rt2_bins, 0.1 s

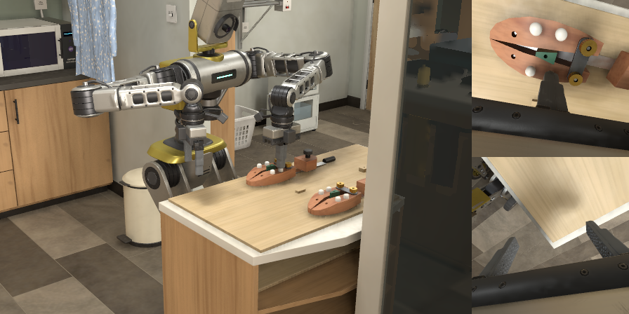R 307 -337 110, 0 0 -100, 87 -49 0, 106. L 417 -78 68, 0 -1 -100, 17 99 -1, 0. Base. Camera 1502 -1495 712, -63 70 -33, 74 67 1

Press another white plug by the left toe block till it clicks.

0 128 128 128 128 128 128 9 128 128 125 128 128 128 255 128 128 128
